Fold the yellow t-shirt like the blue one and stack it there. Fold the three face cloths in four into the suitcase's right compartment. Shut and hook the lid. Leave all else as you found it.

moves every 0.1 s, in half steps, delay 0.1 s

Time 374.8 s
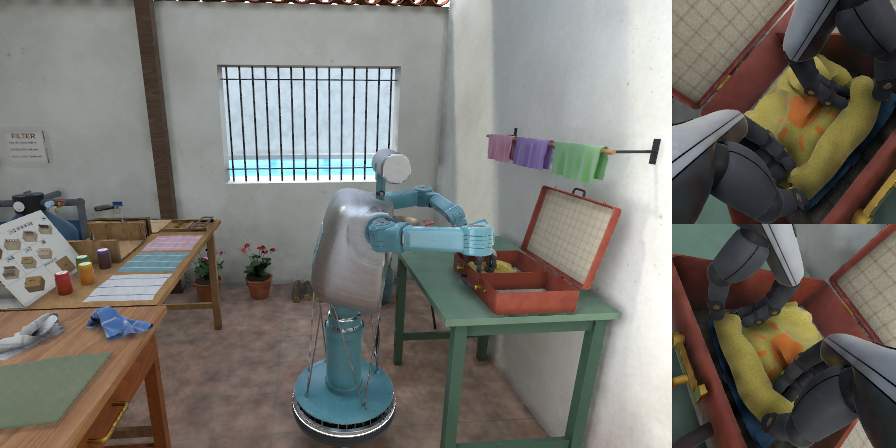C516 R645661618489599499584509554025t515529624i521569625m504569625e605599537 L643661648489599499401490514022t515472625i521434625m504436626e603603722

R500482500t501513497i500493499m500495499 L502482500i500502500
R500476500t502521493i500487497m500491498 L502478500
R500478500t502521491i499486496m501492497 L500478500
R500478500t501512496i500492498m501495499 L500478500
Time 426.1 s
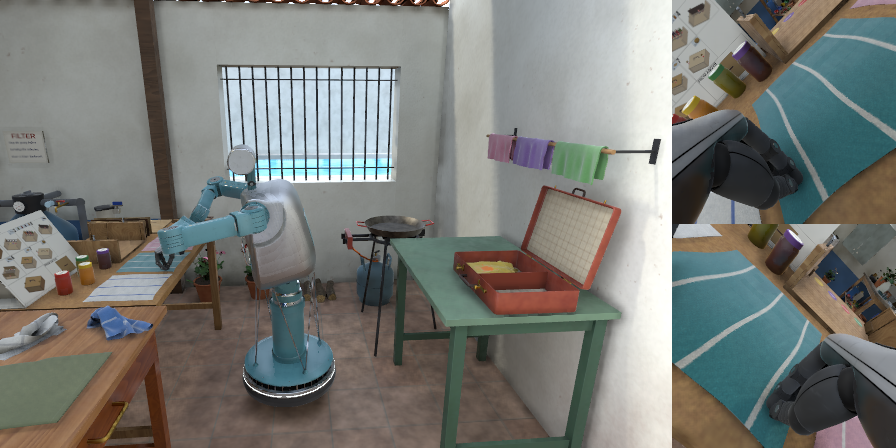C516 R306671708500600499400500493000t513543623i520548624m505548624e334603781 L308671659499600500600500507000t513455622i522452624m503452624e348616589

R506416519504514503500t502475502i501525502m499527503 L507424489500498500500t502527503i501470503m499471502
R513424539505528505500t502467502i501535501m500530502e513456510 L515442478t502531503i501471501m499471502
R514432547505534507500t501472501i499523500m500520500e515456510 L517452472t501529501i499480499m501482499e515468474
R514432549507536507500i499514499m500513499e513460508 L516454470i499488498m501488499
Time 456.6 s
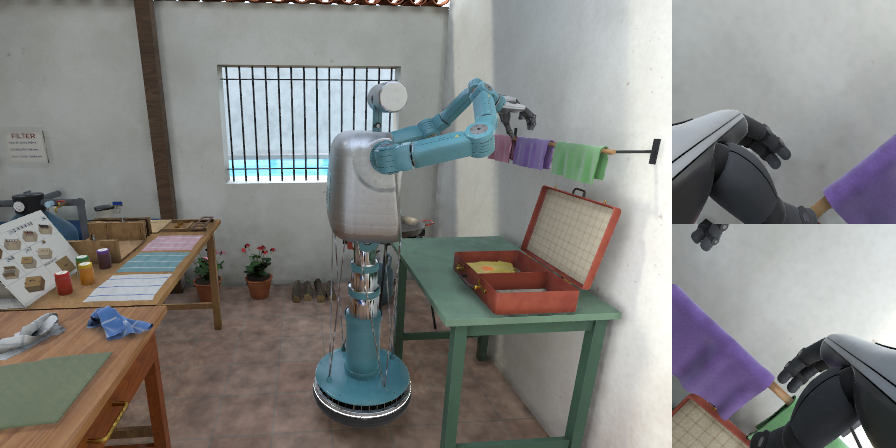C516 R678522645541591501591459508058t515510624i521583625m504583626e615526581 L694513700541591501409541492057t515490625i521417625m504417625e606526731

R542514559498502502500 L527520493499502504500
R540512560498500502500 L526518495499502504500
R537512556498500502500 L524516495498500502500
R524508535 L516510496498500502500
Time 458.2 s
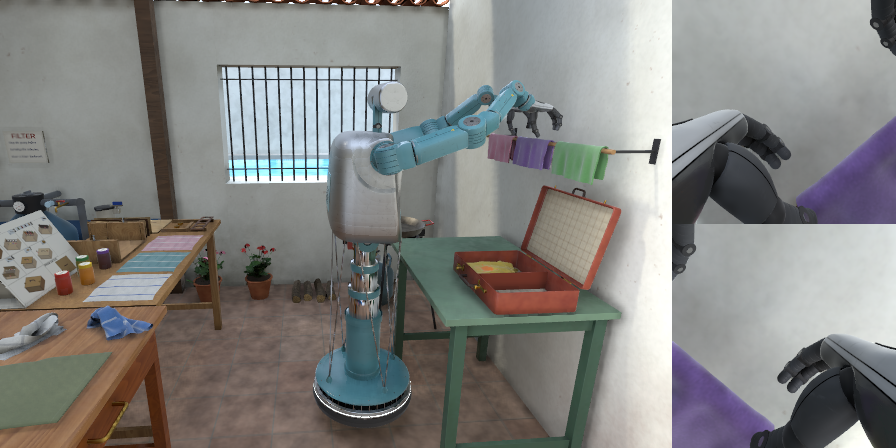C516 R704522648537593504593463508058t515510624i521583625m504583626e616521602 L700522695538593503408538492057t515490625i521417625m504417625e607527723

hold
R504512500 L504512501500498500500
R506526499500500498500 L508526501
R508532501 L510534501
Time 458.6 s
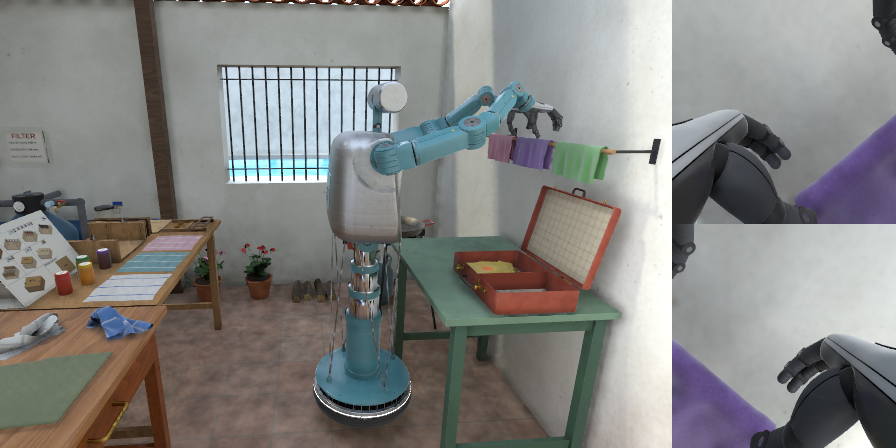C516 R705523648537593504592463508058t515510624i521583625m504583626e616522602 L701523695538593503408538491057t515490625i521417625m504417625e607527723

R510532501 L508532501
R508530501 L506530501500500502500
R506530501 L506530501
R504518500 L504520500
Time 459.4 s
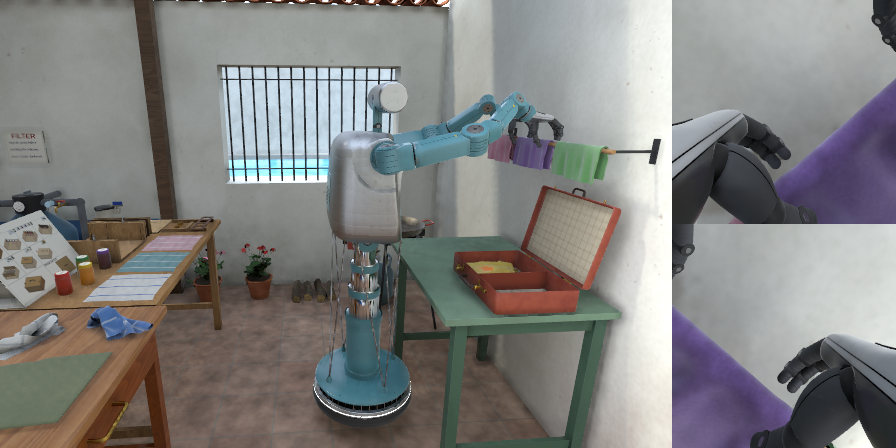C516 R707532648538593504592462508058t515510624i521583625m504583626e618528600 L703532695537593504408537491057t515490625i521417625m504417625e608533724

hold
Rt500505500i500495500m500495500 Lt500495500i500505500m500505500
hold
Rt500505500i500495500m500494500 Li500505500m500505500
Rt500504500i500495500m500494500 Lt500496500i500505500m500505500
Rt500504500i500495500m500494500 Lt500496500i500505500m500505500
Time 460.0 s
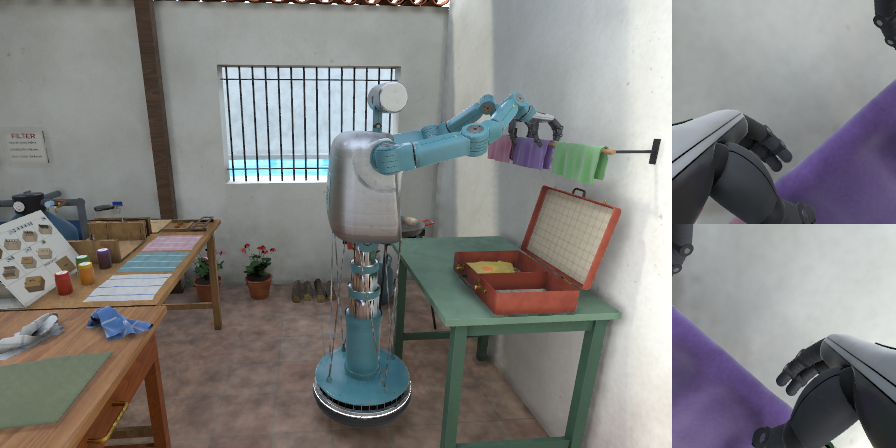C516 R707532648538593504592462508048t516515624i521579625m504578626e618528600 L703532695537593504408537491048t515485625i521422625m504422625e608533724

Rt499504500i500495500m500494500 Lt500496500i500505500m500505500
Rt499504500i500495500m500494500 Lt500496500i500505500m500505500
Rt500504500i500496500m500494500 Lt500495500i500505500m500505500
Rt500504500i500495500m500494500 Lt500495500i500505500m500505500
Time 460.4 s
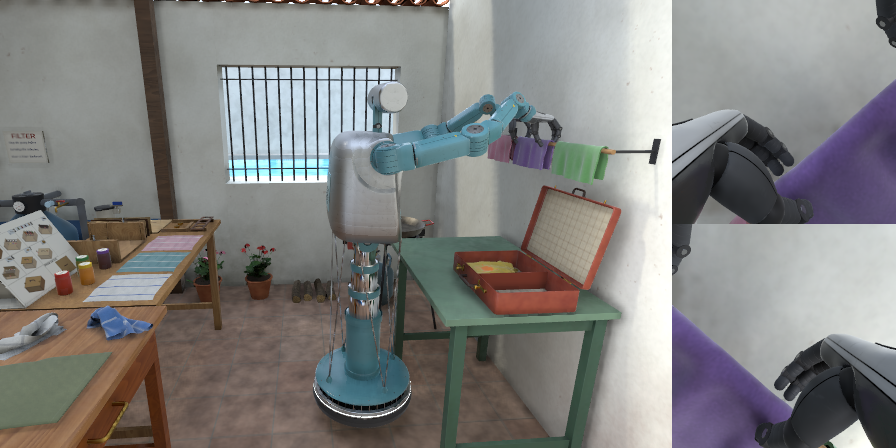C516 R707532648538593504592462508037t515520624i521572625m504570626e618528600 L703532695537593504408537491037t515481625i521428625m504428625e608533724

Rt500505500i500496500m500494500 Lt500495500i500505500m500505500
Rt500505500i500495500m500494499 Lt500495500i500505500m500505500
Rt500505500i500495500m500494499 Lt500495500i500505500m500505500
Rt500505500i500495500m500494500 Lt500495500i500505500m500506500
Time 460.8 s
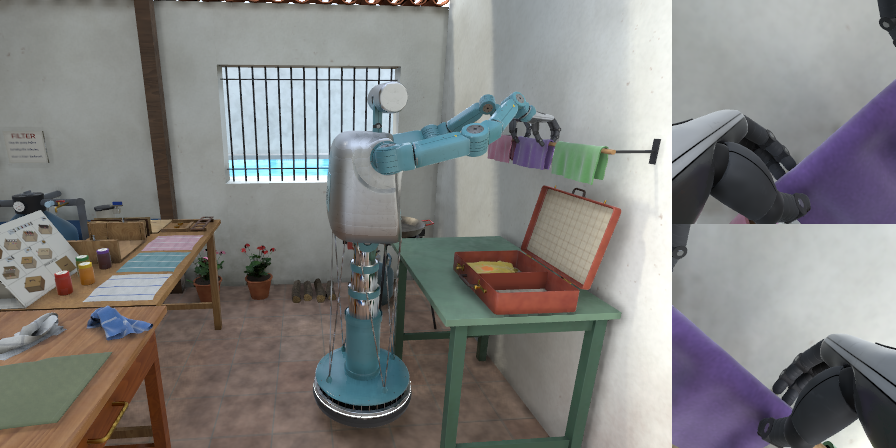C516 R707532648538593504592462508025t515525625i521567625m504563626e618528600 L703532695537593504408537491025t515475625i521435625m504434626e608533724

Rt500506500i500495500 Lt500494500i500506500m500506500
Rt500507499i500495500 Lt500494500i500506500m500506500
Rt500503499i500495500m500498499 Lt500493499i500508499m500505499
Ri500494499 Lt500494498i500505498
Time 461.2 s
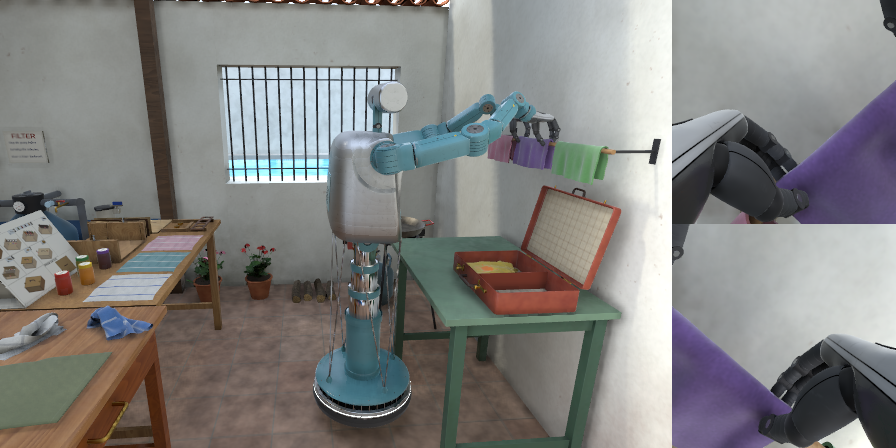C516 R707532648538593504592462508020t515527625i521561626m504561627e618528600 L703532695537593504408537491019t515472625i521438627m504438627e608533724

Ri500493499 Lt500489497i499508497m500506497
Rt500506499i500496499m500496498 Lt500488497i499509497m500507497
Rt501510498i500494498m500495498
hold
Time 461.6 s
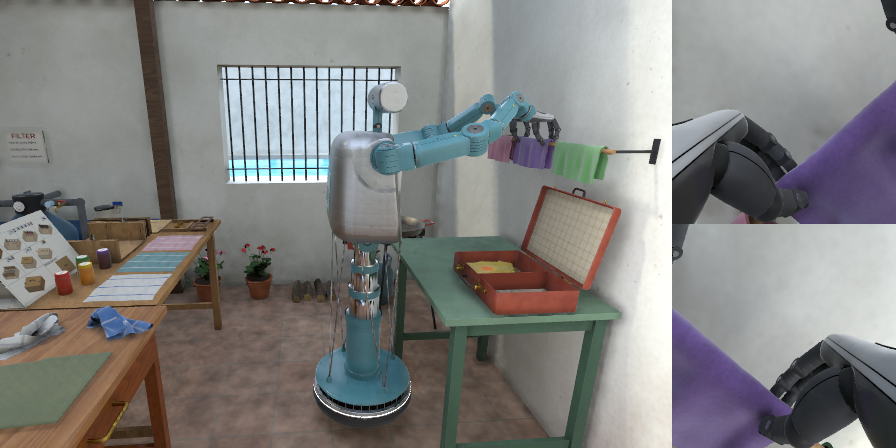C516 R707531648538592504592462508019t515526625i521560626m504561626e618528600 L703532695537593504408537491018t515472625i521439626m504439627e608533724

Rt501510498
hold
hold
hold
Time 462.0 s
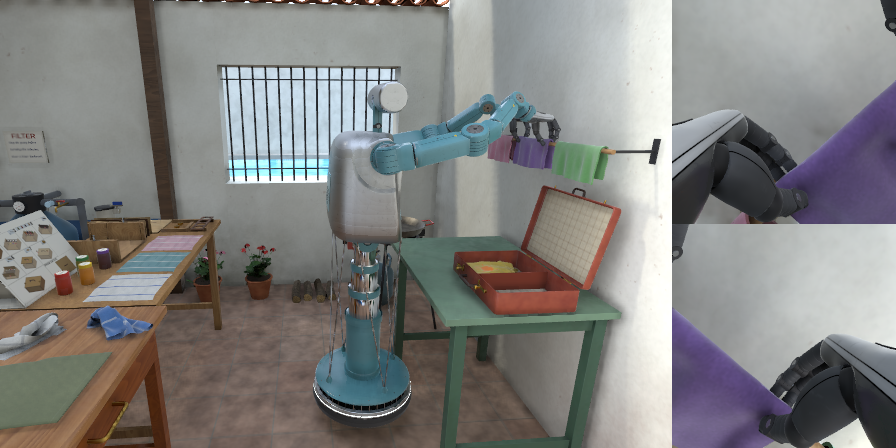C516 R707532648538593504592462508018t515527625i522560626m504560626e618528600 L703532695537593504408537491018t515471625i521439626m503439627e608533724

hold
hold
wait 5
R500500500t501511497i499492497m501495498 L500500500t501487497
Rt501514497i499490497m501494498 Lt501484496i499512497m501508497
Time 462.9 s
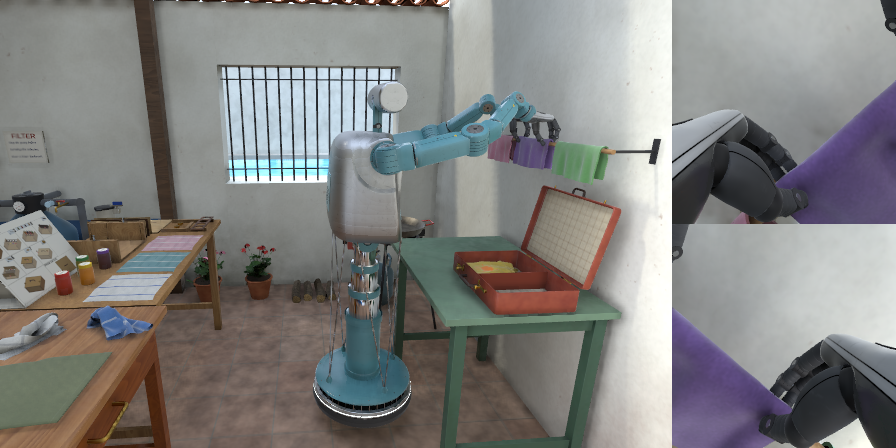C516 R707532648538593504592462508018t515527625i522560626m504560626e618528600 L703532695537593504408537491018t515471625i521439626m503439627e608533724

R500498500t501515497 L500498500
R500496500 L500496500t501483495i499512496
Rt501515496i499490497m500494498
R502500502t501514496m500495498 L502500500
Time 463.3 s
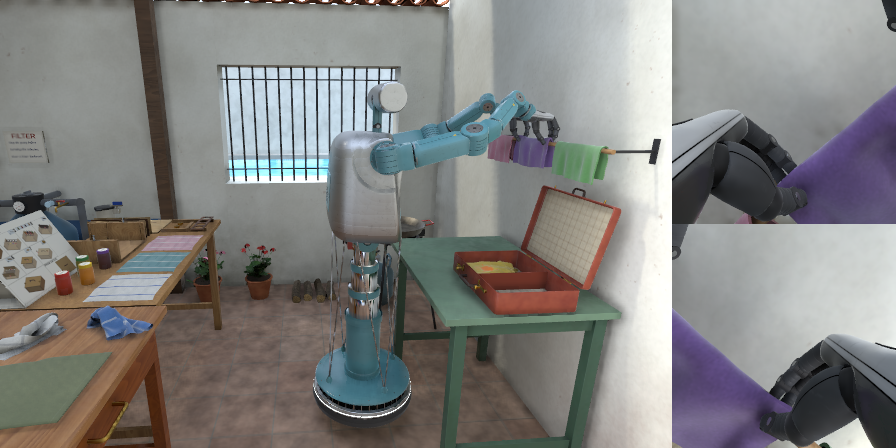C516 R707530648538593504592462508011t515531625i521556625m504557625e617527600 L703530695537593504408537491011t515468624i521443625m504442625e608532723

R506504501t501511497i500494498m500496499 L504504501
R506502501 L504504501
L504502501
R504502501t501511497i499495498m500495498
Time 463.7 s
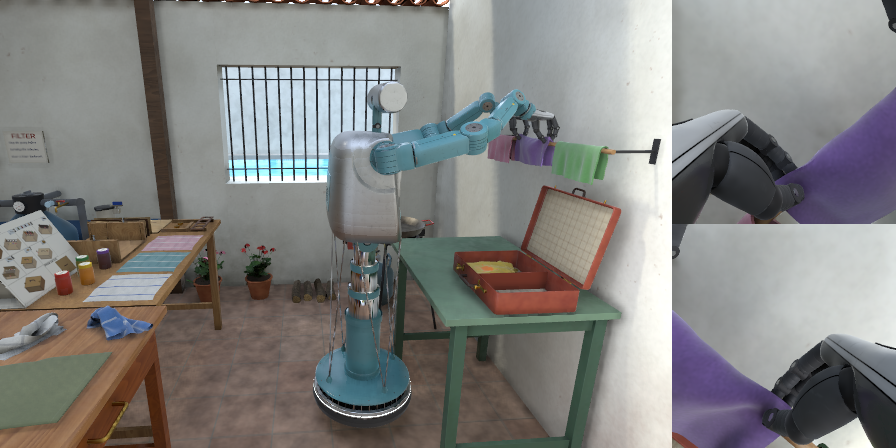C516 R707530648538593504592462508006t515533624i521553624m504556625e617527601 L702530695537593504408537491006t515465624i521444625m504444625e608532723

R504500500 L506500501t501490497
R504498500
L504498500
R504498501 L504498500
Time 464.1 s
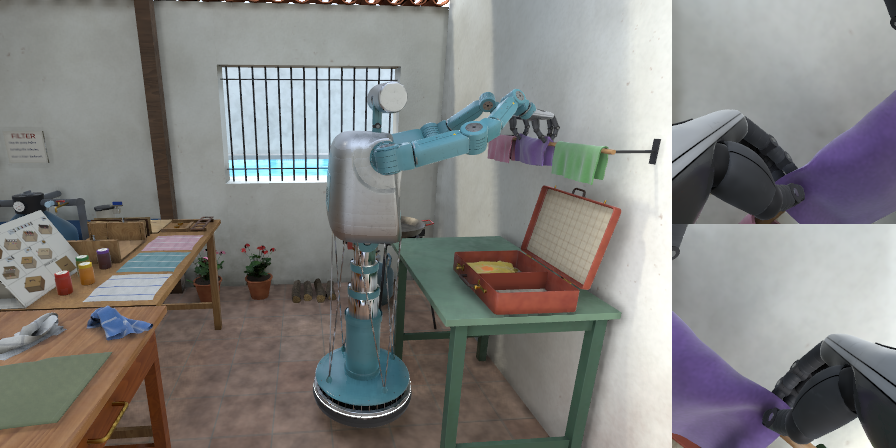C516 R707529648537593504592462508005t515534624i520552624m504555625e617526601 L702529695537593503407537491006t515465624i521444625m504445624e608531723

R504498501i500495498 L504498501
R504498501 L504496501
hold
R504500500t501511497
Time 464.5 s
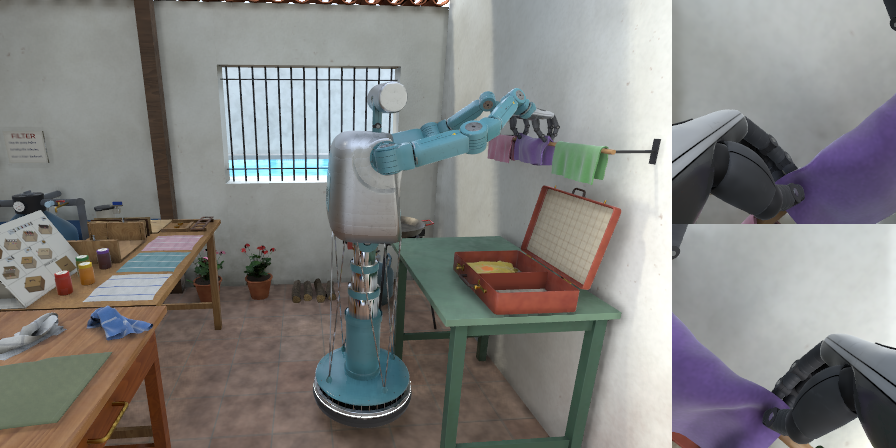C516 R707529648537593504592462508005t515534624i521552624m504555625e617526601 L703529695537593504407537491005t515465624i520445625m504445624e608531723

hold
hold
hold
Rt501514496i500493498m500495498 Lt502488496i500508497m500502499
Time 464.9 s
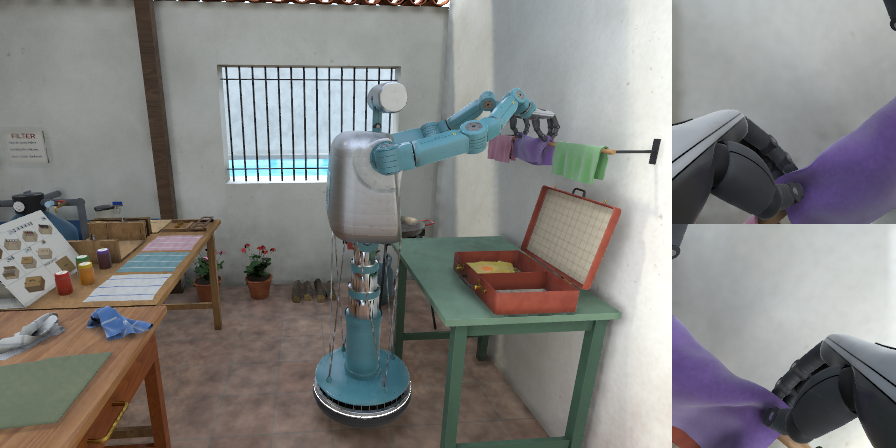C516 R707528648538593504592462508004t515534624i521553624m504555625e617526601 L703528695537593504408537491004t515464623i520445625m504445624e608530722

Rt502522492i499487495m500492497 Lt503480493i500513495m500505498
R502500500t503525489i499485493m501490495 Lt503477490i499516493m500507497
R502498500t503526489i499484493 L502498500t503477490
R504494500m501490495 L502494500
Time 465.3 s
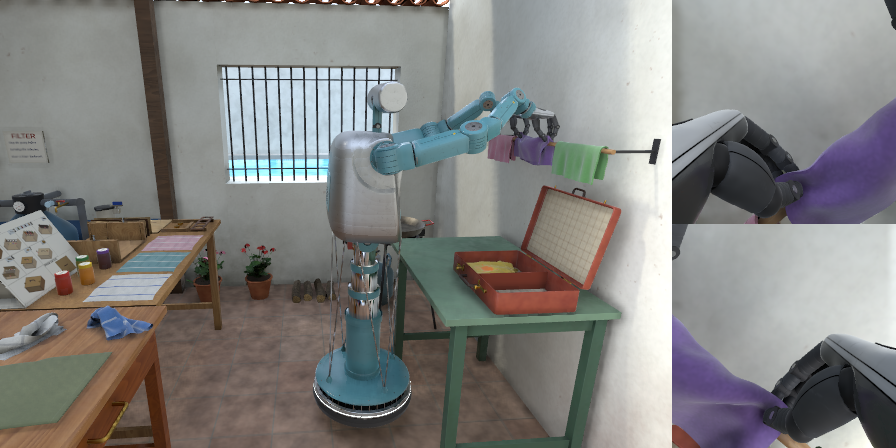C516 R707528648538593504592462508003t516535624i521552624m504554625e617526601 L703528695537593504408537491001t515462623i521445625m504446624e608530722

R502490502 L502490500i500516493
R500486502t503527489 L500486500t504477490i500517493m501507497
R500482500 L500482500m501508497
R500478500i500483493 L500478498
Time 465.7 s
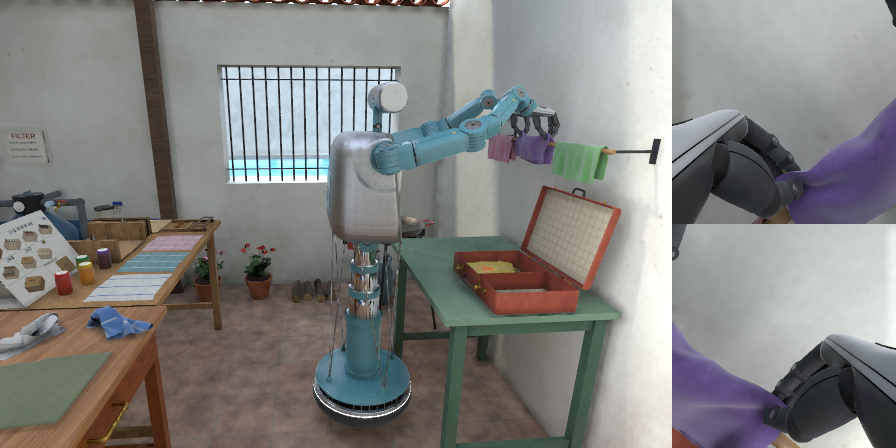C516 R707526648537593504592462508002t515535624i520552625m505553625e616524603 L703526695537593504407537491001t516462623i522446625m504446624e608529721

R498478500i500483492 L500478498t502476490
R498486500m500490496 L500486500m500508496
Rt503528488i501483492
Lt503475489i497517492
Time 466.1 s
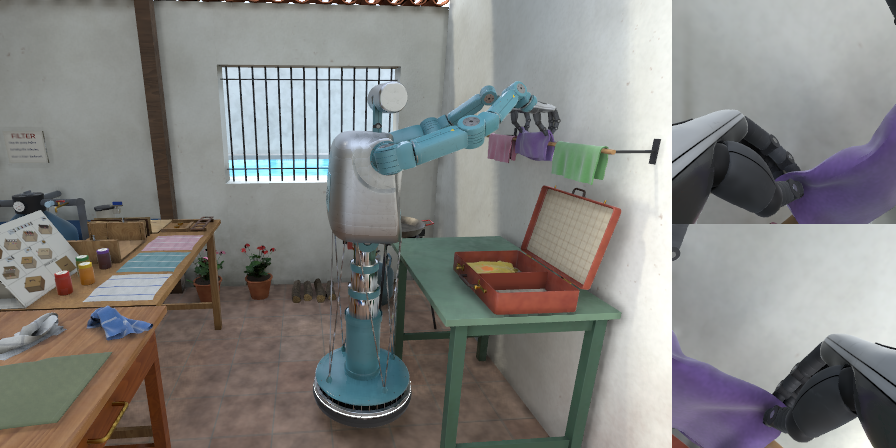C516 R707522648537593504592462508002t515535624i519551625m505553625e615521605 L703523695537593504408537491001t516462623i522446625m504446625e607525719

Rm500490495 L500500500
Rt503529488 Li500518492
R500500500
hold
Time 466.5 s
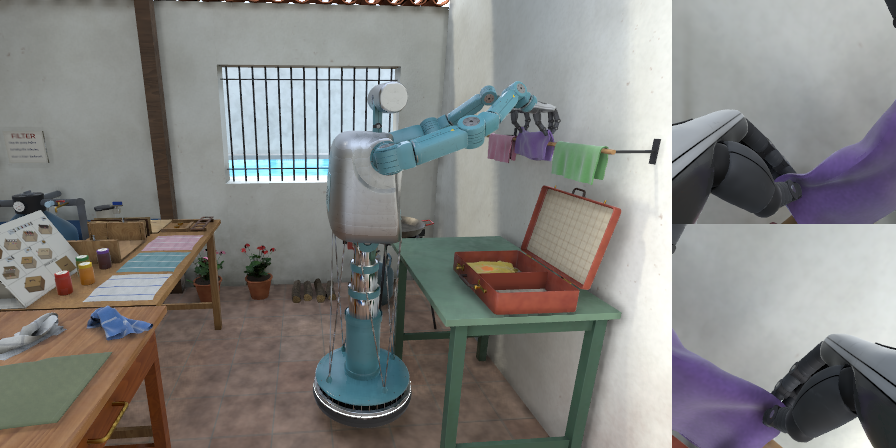C516 R707522648538593504592462508002t515535624i520551625m504553625e615521605 L703523695537593504408537491001t514462623i517445625m504446625e607525719

Ri499482492
Lt504475489
Rm501489495
hold
Rt503530488
hold
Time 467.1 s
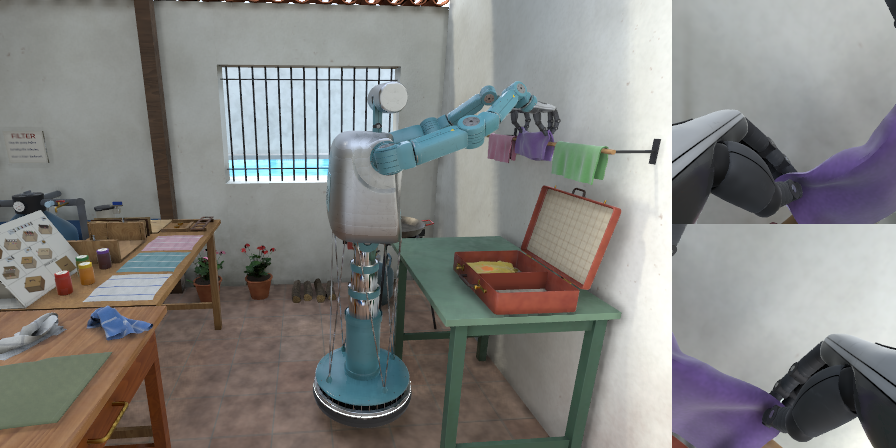C516 R707522648538593504592462508002t516534625i521551625m504552626e615521605 L703523695537593504408537491001t514462623i518445625m504446625e607525719

hold
Ri498482491
hold
R500494500m501489494 L498494500
R498482498 L498482502
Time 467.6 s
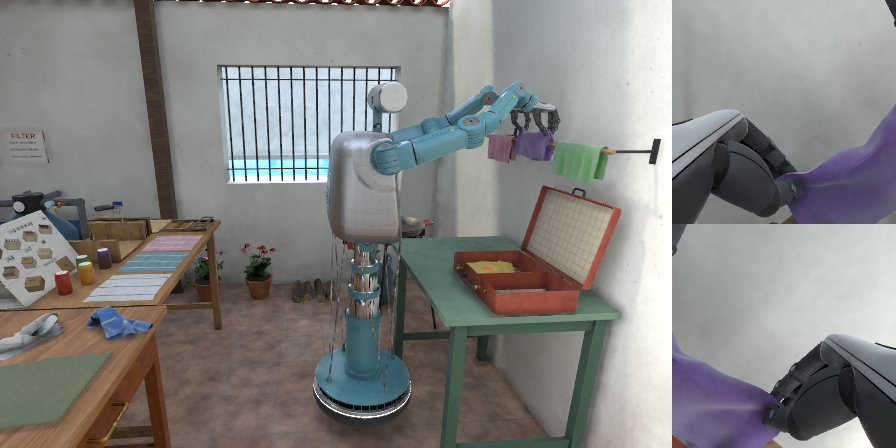C516 R707522648538593504592462508002t515534625i521551625m504552626e615521605 L703523695537593504408537491001t514462623i518445625m504446625e607525719

R496472499 L496472502
R496470499498500500500 L494468503
R496470497498502498500 L492468501502502498500
R494468499500500496500 L492466501501502494500
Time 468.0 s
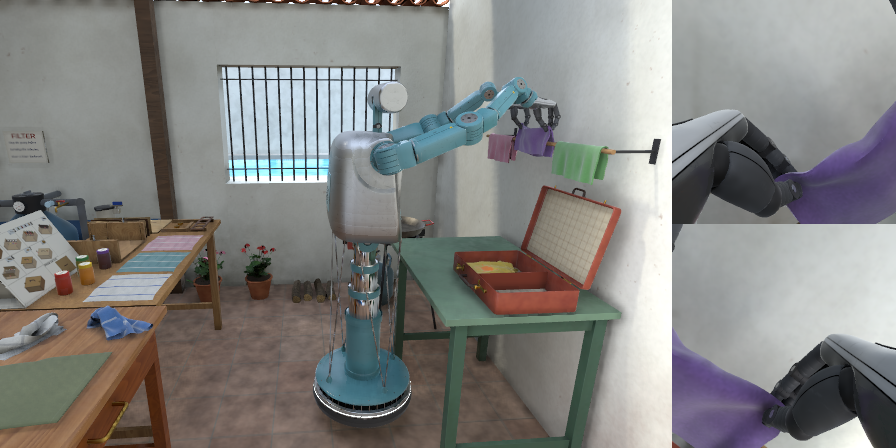C516 R706518648537593503592462508002t515534625i521551625m505552626e614518607 L702518695537593503408537491001t514462623i518446625m504446625e606521717

R492466499501500494500 L492466499501500492500
R490464499501500492500e496484486 L490464499501498492500
R488466497 L488468497
R484470498 L486472498500500498500
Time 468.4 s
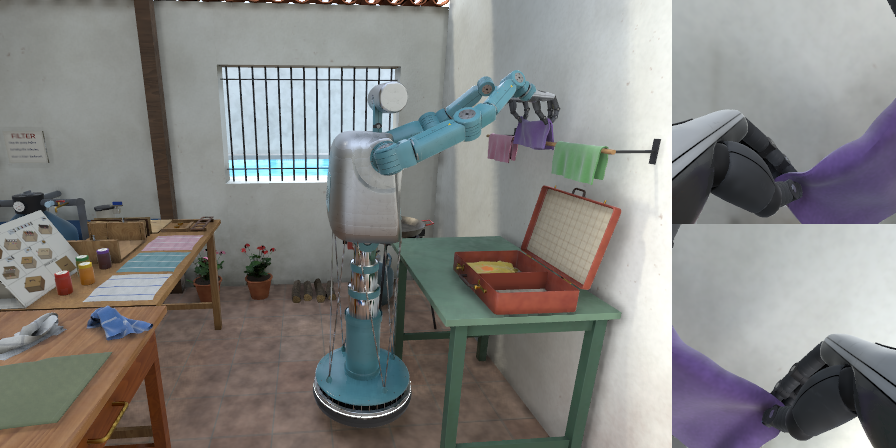C516 R705511648541591503591459508002t515534625i521551625m505552626e613514607 L701510696541591504409542492001t514462623i518445625m504446625e605519718

R484476498t503530487 L484476498
R484476498 L482474500
R484474498 L482474498
R482474498 L481474496
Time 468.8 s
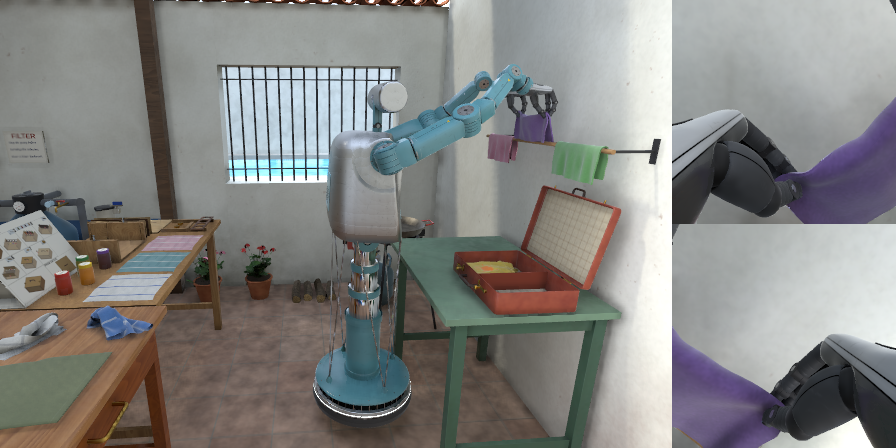C516 R702505647542591503590458508002t515534625i521551625m505552626e611511606 L697505695542591504410542492001t514462623i518445625m504446625e604516719

R480478498 L481478496
R477486497 L477486497e496494519
R475492497 L474492499e501502524
R473494497 L474492499e499506522
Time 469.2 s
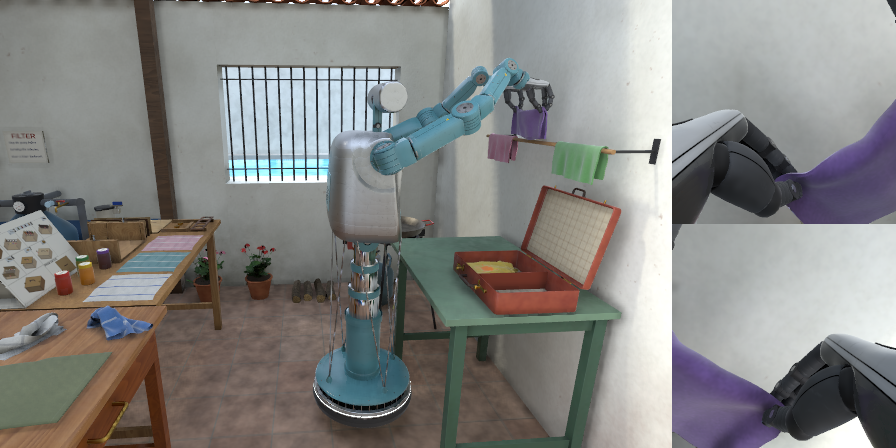C516 R697500647542591503590458508002t515534625i521551625m505552626e611509604 L693500694542590504410543492001t514462623i518445625m504446625e603514720

R471492497 L473492497
R471492497 L471492497
R478494499 L478494499
R490498499500500500500
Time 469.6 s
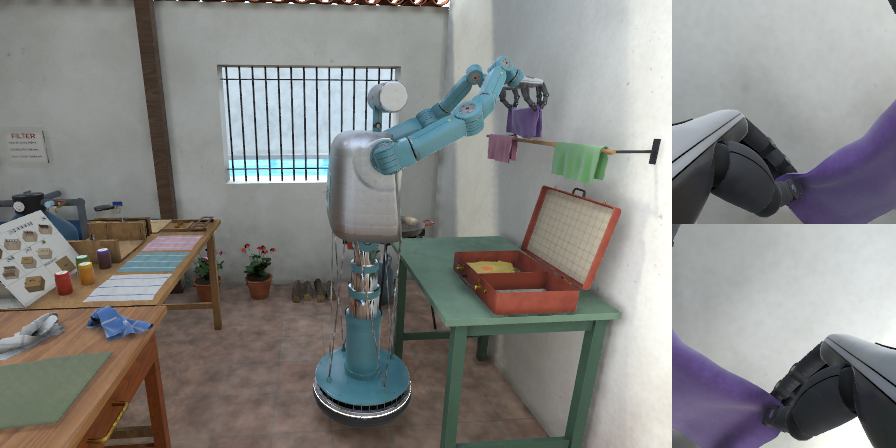C516 R691499647542591503590458508002t515534625i521551625m505552626e611510599 L687499694543590504410543492001t514462623i518445625m504446625e603515724

hold
L500500498
L500500498
R496498500 L498500500
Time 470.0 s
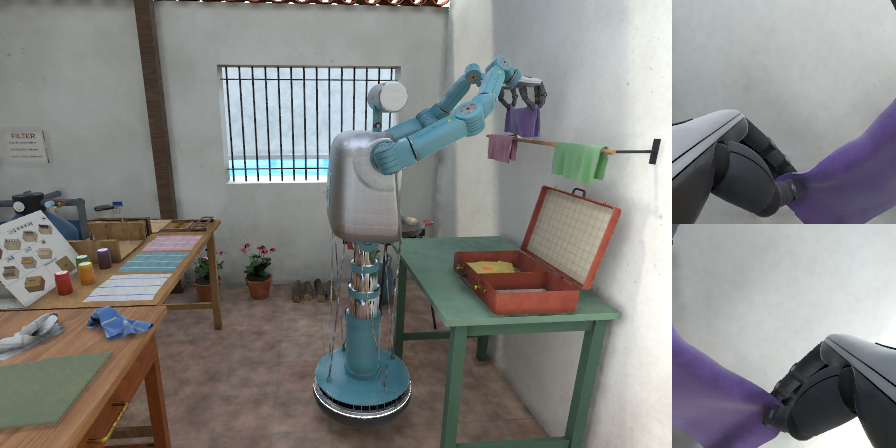C516 R690498646542591503590458508002t515534625i521551625m505552626e611510598 L686498694542591504410542492001t514462623i518445625m504446625e603515725

R478504503 L480506502
R456510503 L456510503
R444514503 L442514503
R440514503 L440514503e492514551
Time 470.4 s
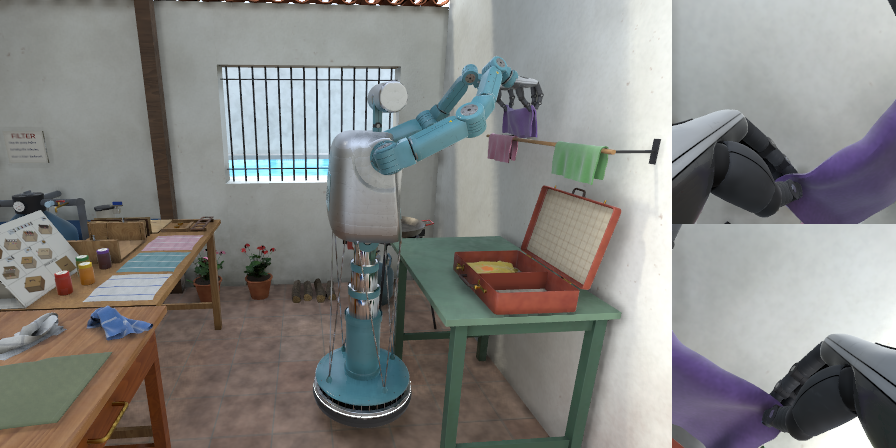C516 R686499647542590503590457508002t515534625i521551625m505552626e612511595 L682499695542590504410543492001t514462623i518445625m504446625e604518729

R449528508502500502500 L449528508e492516551
R460544515 L460544517e494532551
R466556520 L466556520
R468556520e509524489 L468556522
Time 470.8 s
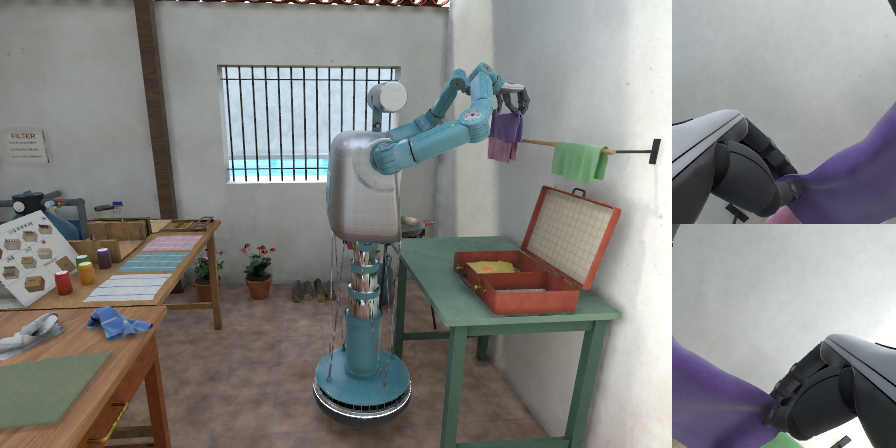C516 R675505649543590504590457507002t515534625i521551625m505552626e613516589 L671505696543590504410543492001t514462623i518445625m504446625e603523739

R466554520e507522489 L466554520
R466554520e507524493 L466554520
R474566521498500502500e510532501 L474564521
R485576524e510536501 L485578524499502504500
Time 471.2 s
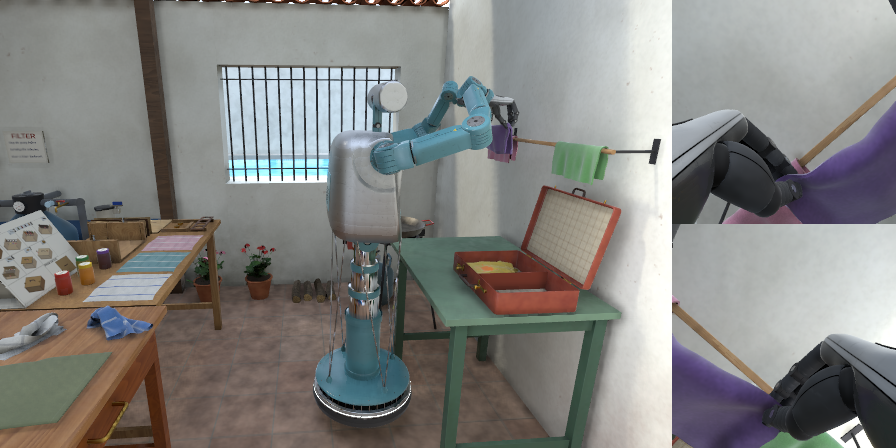C516 R668517653543590504590457507002t515534625i521551625m505552626e615521587 L664517701543590504410543492001t514462623i518445625m504446625e602532749

R491584525499500504500 L491584525
R491584525500500504500 L491584527500500504500
R489584526500498504500 L491584525500500504500
R489584526500500504500 L491584525500500504500
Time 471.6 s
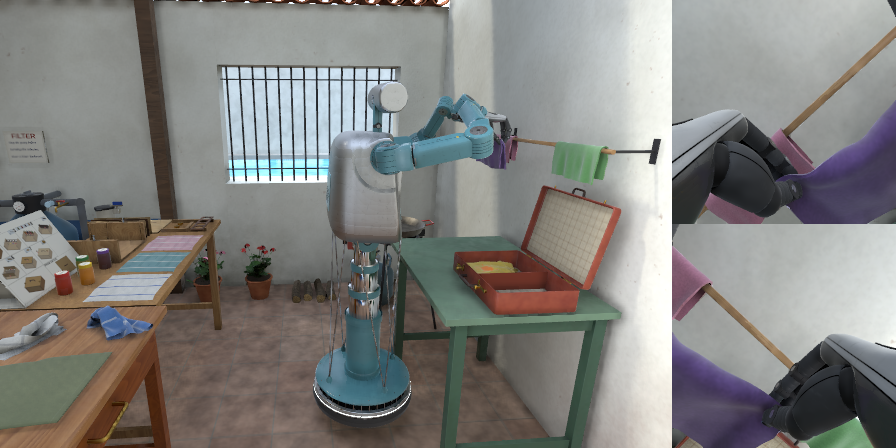C516 R665534659541591503591459508002t515534625i521551625m505552626e617530588 L661534706541591503409541492001t514462623i518445625m504446625e598545757

R491584525500500504500 L491584525499500504500
R491586525499500504500e505542509 L491584525499500504500
R491584525e503538512 L491584525500500504500e460542533
R491584525500500502500e502540514 L491584523500500504500e458538533
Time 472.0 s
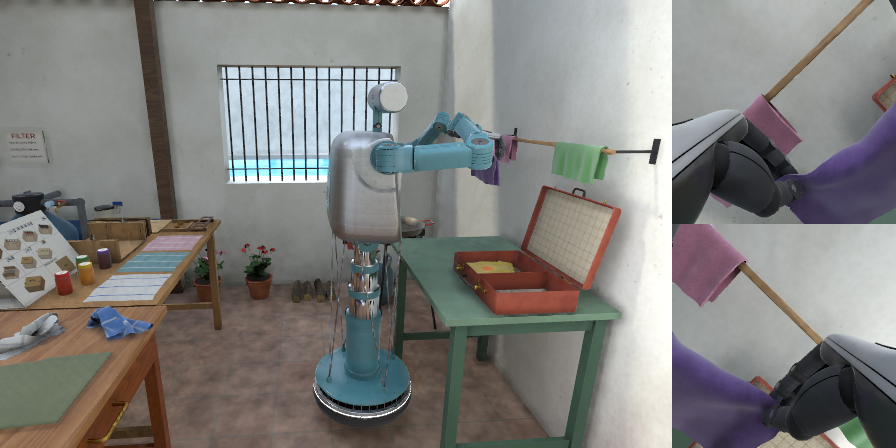C516 R663552664538592504592462508002t515534625i521551625m505552626e619539590 L659552712539592503408539492001t514462623i518445625m504446625e592557765

R495584523500500504500e502542514 L495584521499500504500e461542525
R500586520499500506500e499544512 L500586518499500506500e467550514
R504584518499500506500e497542512 L504584520499500506500
R504584516499500506500e497540508 L504584518501500506500
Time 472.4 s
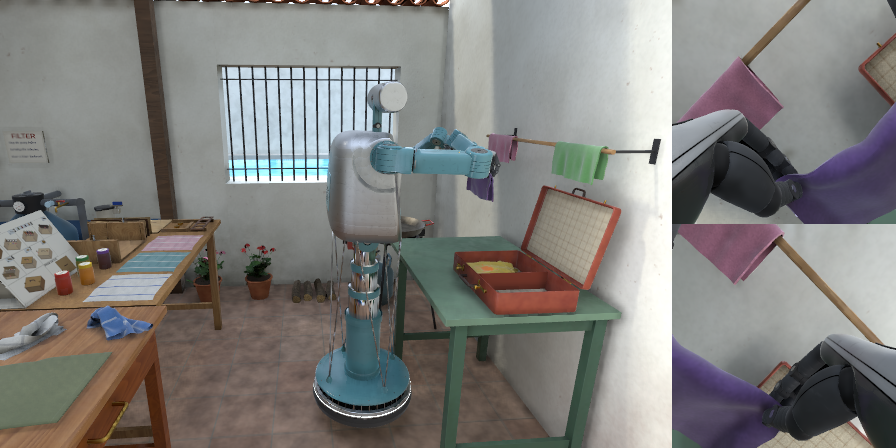C516 R662570669536593503593464508002t515534625i521551625m505552626e619548593 L658570716536593503407536492001t514462623i518446625m504446625e584566770

R502582516501500508500 L502584518501500506500
R504584518501500508500 L504584516499500508500
R504584518499500506500 L504584518499498508500
R504584516499500506500 L504584518499500506500
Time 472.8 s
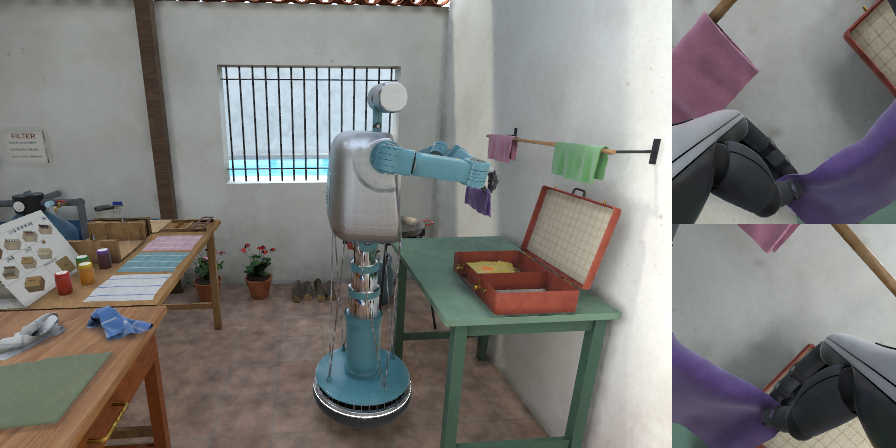C516 R663588672531595503595469508002t515534625i521551625m505552626e618557596 L659588720531595503405531492001t514462623i518446625m504446625e578573772

R504584518499498506500e490536515 L504584518499500506500
R504584516501498506500e490532517 L504584518499500506500
R505586511501500508500e490534515 L505588511499500508500
R507592505499500510500 L507592505499500510500
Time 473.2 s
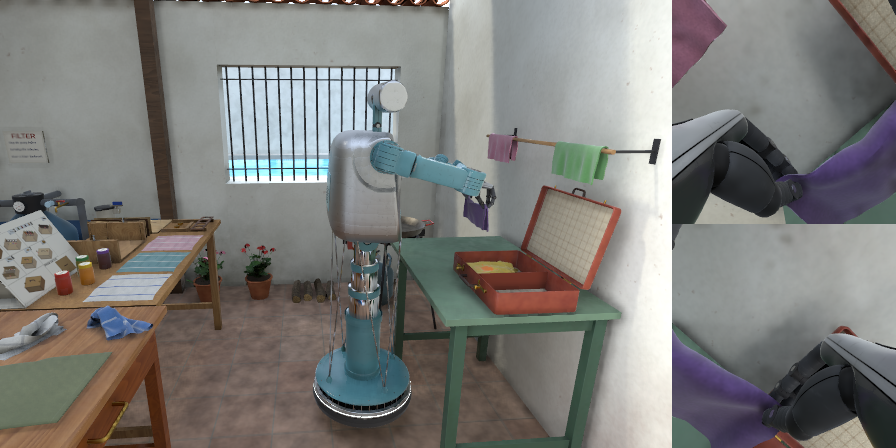C516 R664606676526596502596474509002t516534625i521551625m505552626e616565600 L659606724526597502404526492001t514462623i518446625m504446625e572578773

R508592501499500510500 L508592501499500510500
R508590501499500510500 L508590499499500510500e502522482
R504562500499500508500t503531487 L504562500499500508500m500508496
L500524500
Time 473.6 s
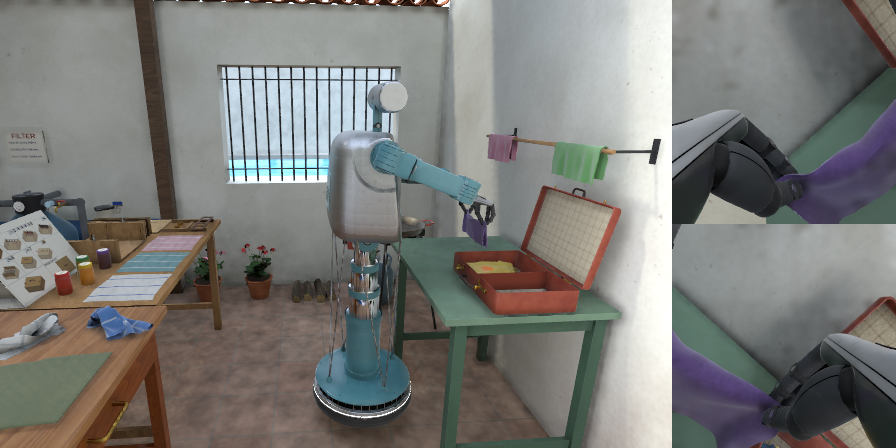C516 R665626677519598502598481508002t516534625i521550625m505552625e613573603 L661626724519598502402519492001t514462623i518446625m504446625e572584770

hold
R500498500
hold
hold
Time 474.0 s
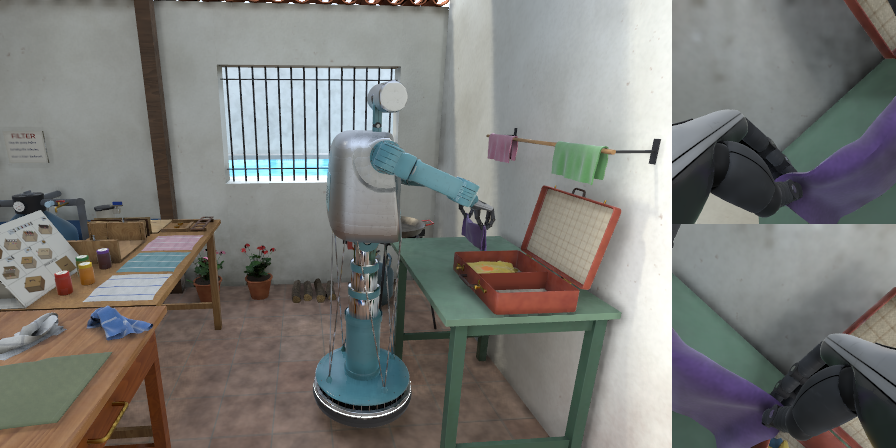C516 R665629677517599501598483509002t516534625i521550625m505552625e613575603 L661629724517599501402517492001t514462623i518446625m503446624e572585769

hold
L500500500
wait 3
R498516500 L500516500
R496532499 L498530500
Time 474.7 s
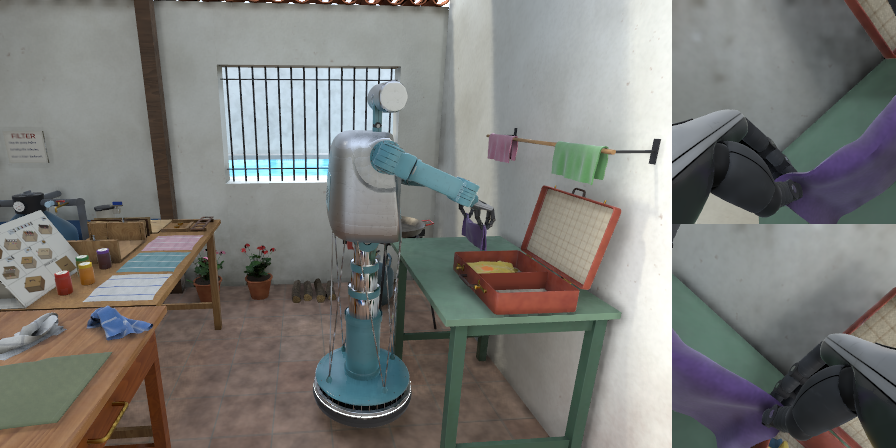C516 R665629677517598502598483509002t516534625i521550625m505552625e613575603 L661629724517598501402517492001t514462623i518446625m503446624e572585769

R496540499 L496538500
R498538498 L496538500
R496538499e495512505 L496538500500498498500
R494538499 L494538499
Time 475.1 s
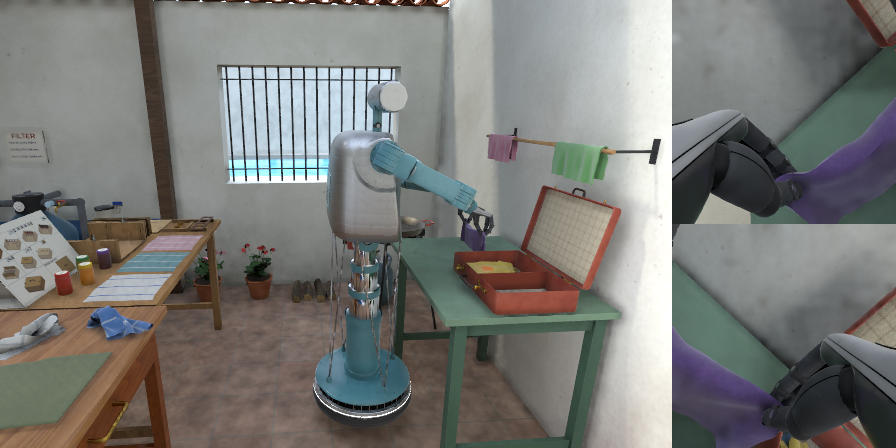C516 R664637676517599501598483509002t516534625i521550625m505552625e611578604 L660637724517599501402517492001t514462623i518446625m503446624e570587768

R486536498 L486536498
R475534497 L475534497
R469532496 L469532498
R467532496 L468532498
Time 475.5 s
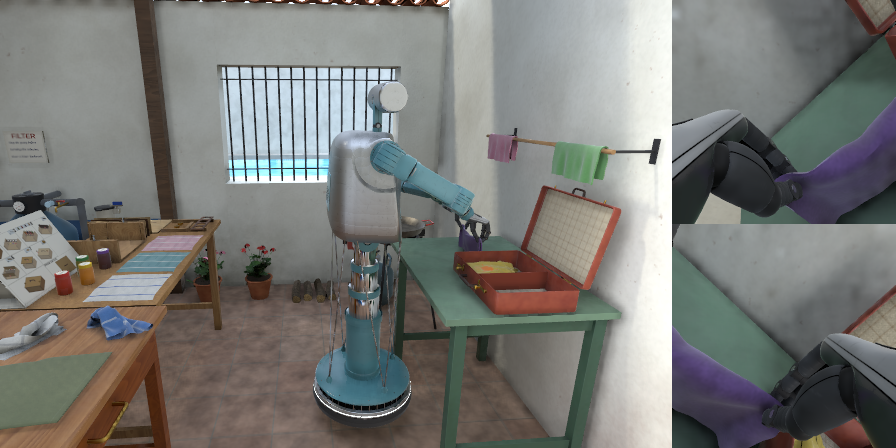C516 R660644676517599502598483509002t516534625i521550625m505552625e609582605 L656644724518598501402518491001t514462623i518446625m503446624e567591767

R469532498 L468532498
R469534498 L467532496
R465530496 L465530496e480506504
R461526495 L463528496
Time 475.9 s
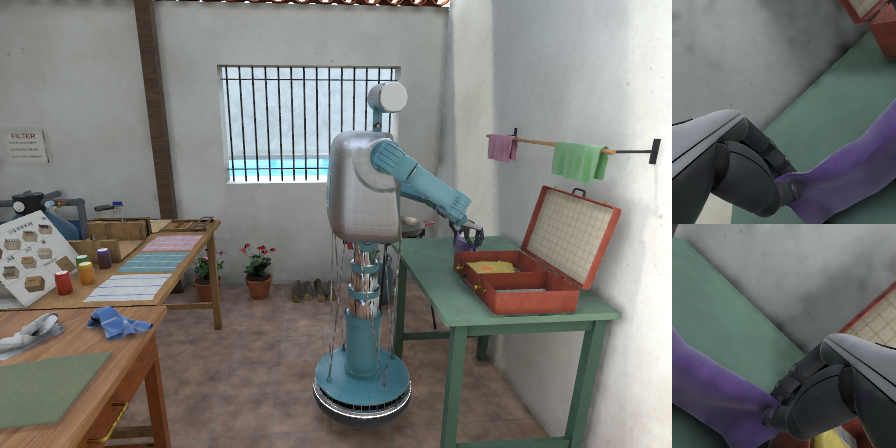C516 R654651676517598502598483509002t516534625i521550625m505552625e606586604 L649651723518598501402518491001t514462623i518446625m503446624e562594767

R461526495e489514493 L461526495
R461526497e489514495 L461526495
R461526497e487516496 L461526497
R461524497e487516496 L461526497
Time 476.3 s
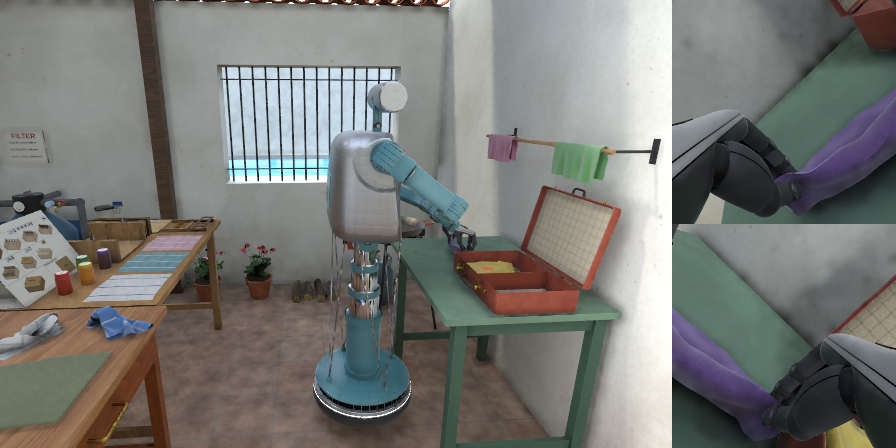C516 R645657675517598502598483509002t516534625i521550625m505552625e604590603 L641657723518598501402518491001t514462623i518446625m503446624e557595769

R461522495e487516496 L461522495
R459520495e487516496 L461520495
R461520497e487516496 L461518497
R461520497e486516498 L461520497
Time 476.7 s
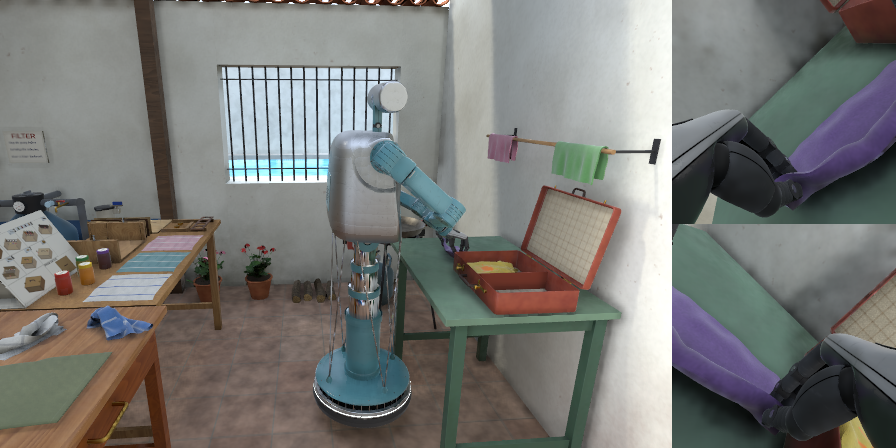C516 R637661674517598502598482509002t516534625i521550625m505552625e601593602 L633661722518598501402518491001t514462623i518446625m503446624e552596769

R461520497e486514498 L461520495
R461518495 L461518495
R459518495 L461518495
R461518495 L459518495
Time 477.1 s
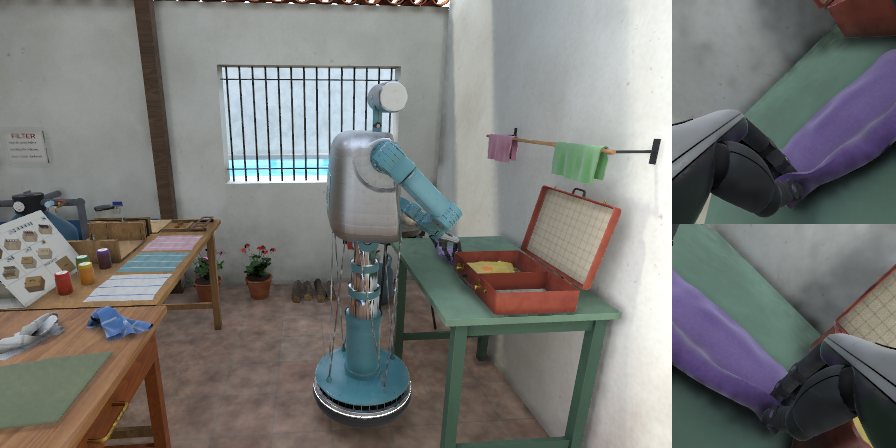C516 R629665673517598502598483509002t516534625i521550625m505552625e598597601 L625665721518598501402518491001t514462623i518446625m503446624e546597770

R459518497 L459518497
R461514497 L463516496
R475510497 L475510497
hold
